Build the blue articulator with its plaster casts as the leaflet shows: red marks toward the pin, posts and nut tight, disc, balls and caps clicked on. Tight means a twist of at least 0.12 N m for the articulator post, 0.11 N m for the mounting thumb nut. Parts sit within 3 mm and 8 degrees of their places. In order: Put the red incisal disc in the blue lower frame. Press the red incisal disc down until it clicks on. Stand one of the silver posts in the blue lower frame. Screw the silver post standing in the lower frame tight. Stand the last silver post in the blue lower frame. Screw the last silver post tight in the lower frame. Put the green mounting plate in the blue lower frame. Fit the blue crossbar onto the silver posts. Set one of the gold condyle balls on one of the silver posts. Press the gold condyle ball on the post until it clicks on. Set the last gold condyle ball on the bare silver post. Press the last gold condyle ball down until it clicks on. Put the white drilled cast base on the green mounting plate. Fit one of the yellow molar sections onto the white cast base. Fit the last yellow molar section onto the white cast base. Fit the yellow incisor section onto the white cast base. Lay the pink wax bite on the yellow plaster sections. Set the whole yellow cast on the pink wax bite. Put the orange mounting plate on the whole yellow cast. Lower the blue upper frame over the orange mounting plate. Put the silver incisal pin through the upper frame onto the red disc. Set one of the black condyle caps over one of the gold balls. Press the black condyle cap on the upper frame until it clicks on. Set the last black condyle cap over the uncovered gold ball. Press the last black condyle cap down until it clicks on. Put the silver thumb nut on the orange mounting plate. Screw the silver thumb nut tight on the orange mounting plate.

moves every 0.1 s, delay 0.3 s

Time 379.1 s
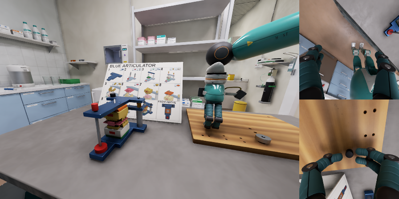C514 R554543333501600500465501406027t500477629i512522630m488521630e615462296 L419492269500600500591500541126t500575645i512426647m488426647e379446207 E476514

Rt500499500i500500501
Rt500500501
Rt500500501
hold
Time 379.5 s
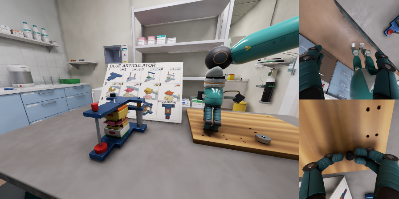C514 R554546333501600500465501406024t500479629i512520630m488520631e615463297 L419491269500600500591500541126t500575645i512426647m488426647e379446207 E476514

Rt500504499i500495499m500496500
Rt500505499i500494499m500495500
Rt500505500
Ri500495500m500495500
Rt500503500i500495500m500495500
Rt500498500i500501500m500495500
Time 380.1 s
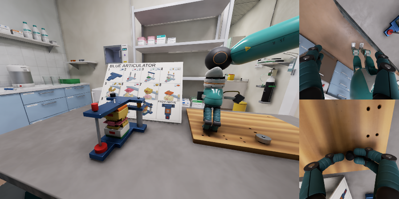C514 R554546333501600500465501406018t500482629i512517631m488517630e615463297 L419491269500600500591500541126t500575645i512426647m488426647e379446207 E476514

Rt500500498i500500499m500500499
Rt500503497i500498498m500499498
Rt500504498
Rt500502500m500499500
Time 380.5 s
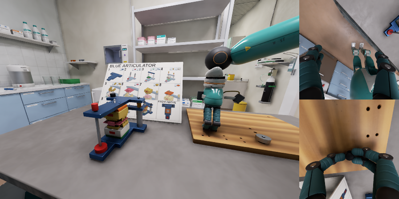C514 R554546333501600500465501406012t500483630i512514631m488513631e615463297 L419491269500600500591500541126t500575645i512426647m488426647e379446207 E476514

Rt500502500m500499500
hold
Rt500503499i500497500m500497499
R500499500
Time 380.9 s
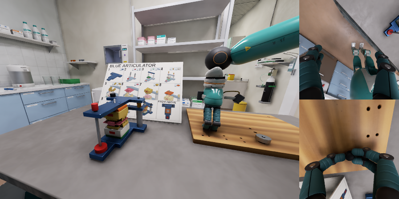C514 R554546333501600500465501407012t500484629i512514630m488513630e615463297 L419491269500600500591500541126t500575645i512426647m488426647e379446207 E476514

R500496500t500504499i500496499
R499492500
R496485500500499500500i500496498m500496498
R490478501500500500500t500504498
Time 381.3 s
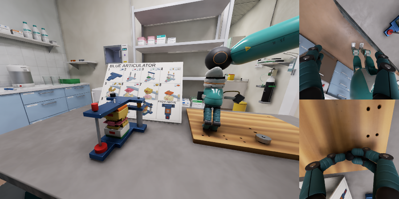C514 R554546333501600500465501407012t500484629i512513631m488513630e615463297 L419491269500600500591500541126t500575645i512426647m488426647e379446207 E476514

R475475501500502500500
R460475501499504500500i500495498
R452477502499504500500
R451478502500504500500
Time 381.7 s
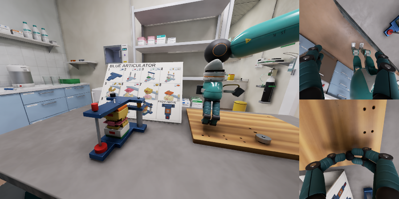C514 R552539333500600501465501406011t500485629i512513631m488513630e614461297 L419491269500600500591500541126t500575645i512426647m488426647e379446207 E476514

R451478502500504500500e461497521
R451478502500504500500i500495497
R451478502501504500500
R451480501501504499500
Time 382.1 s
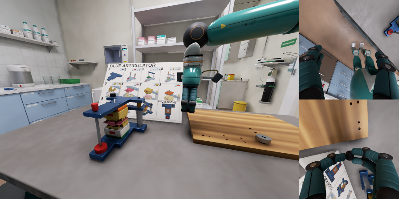C514 R532529334500600500459500409011t500485629i512513631m488513630e601463306 L419491269500600500591500541126t500575645i512426647m488426647e379446207 E476514

R450478502502504499500
R452480502502504500500
R461487501501503500500
R472496500501502500500
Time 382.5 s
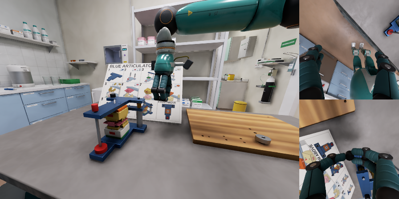C514 R510519335501600501453501412011t500485629i512513631m488513630e582461314 L419492269500600500591500541126t500575645i512426647m488426647e379446207 E476514

R485504501
R496508501
R500507500
hold
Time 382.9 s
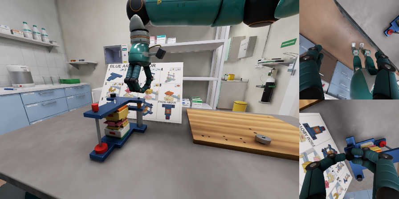C514 R493513335502600502449503414011t500485629i512513631m488513630e565459316 L419492269500600500591500541126t500575645i512426647m488426647e379446207 E476514

hold
hold
hold
hold
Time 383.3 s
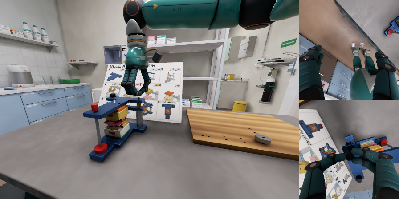C514 R491516335501600503449503414011t500485629i512513631m488513630e563461316 L419492269500600500591500541126t500575645i512426647m488426647e379446207 E476514

R500501500
hold
R500500500
hold
R500500500
R500502501497500502500
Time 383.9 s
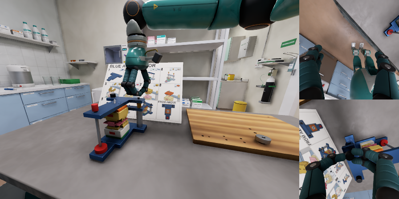C514 R492516335501600503449503414011t500485629i512513631m488512630e563461316 L419492269500600500591500541126t500575645i512426647m488426647e379446207 E476514

R499504501495500503500
R499504501496500502500
R499504501
R500504500
R500503499
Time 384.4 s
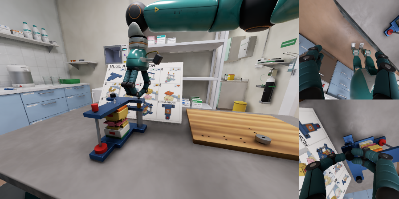C514 R491517335499600498449498414011t500485629i512513631m488512630e564462316 L419492269500600500591500541126t500575645i512426647m488426647e379446207 E476514

R500503500
R500504500
R500503500
R500502500
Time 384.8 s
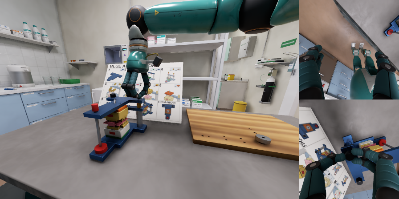C514 R491518335499600497449497414011t500485629i512513630m488512630e564463316 L419492269500600500591500541126t500575645i512426647m488426647e379446207 E476514

hold
R500502501
hold
R500502500
Rt500504499i500495497
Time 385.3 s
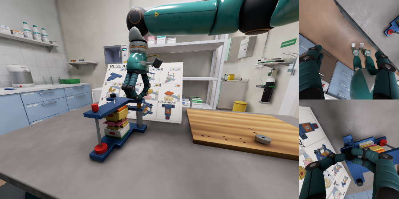C514 R491519335498600497449497414011t500484629i512513630m488512630e564464316 L419492269500600500591500541126t500575645i512426647m488426647e379446207 E476514

Rt500502500i500497499m500498500
R500502500500501500500t500499500i500500501m500501500
Rt500498500i500502500m500502500
R500501500500500500500t500497500i500503500m500503500
R500498500t500496500i500504500m500504500
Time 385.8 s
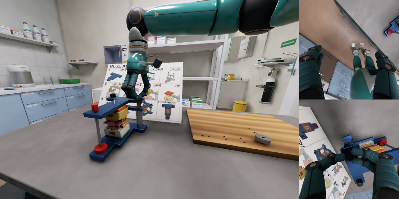C514 R491519335498600497449497414011t500484629i512513630m488512630e564464316 L419492269500600500591500541126t500575645i512426647m488426647e379446207 E476514

R500494501t500496500i500504500m500504500
R499491498t500498500m500504500
R497490494501500499500i500502500
R495492491502500499500
